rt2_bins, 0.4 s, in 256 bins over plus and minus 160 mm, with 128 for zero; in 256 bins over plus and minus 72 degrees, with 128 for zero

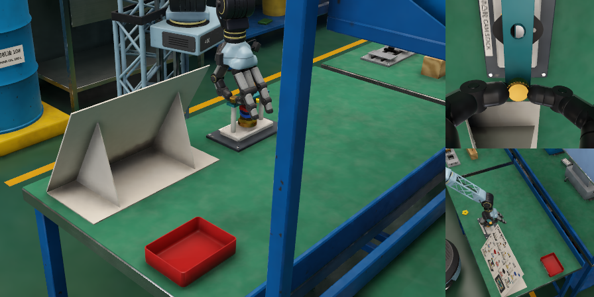R 499 -479 976, 2 -1 -100, 95 -31 3, 19, tips 0 -24 157, 30 104 172, 0 18 159, -30 107 171. Base. Camera 1174 -1846 1640, -41 78 -47, 88 47 2

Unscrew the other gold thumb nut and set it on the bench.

0 129 129 128 128 128 199 248 128 128 128 128 123 130 128 128 128 128 128 127 128 128 128
